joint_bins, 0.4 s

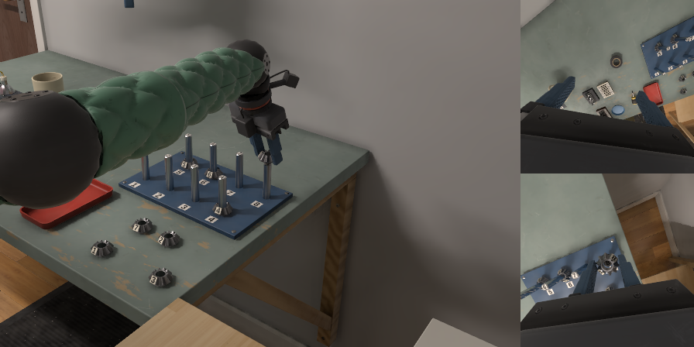R joints 100 18 -103 78 -88 66 -150, 946 65 113, 27 16 -95, 52 -86 0, 39. L joints -24 128 30 102 124 -83 28, 703 456 344, 0 0 -100, 0 -100 0, 110. Torso joints 583. Camera 688 -911 625, 21 85 -48, 97 -23 3

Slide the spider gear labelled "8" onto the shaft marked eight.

125 128 128 128 128 126 126 0 128 128 128 128 128 128 128 255 128
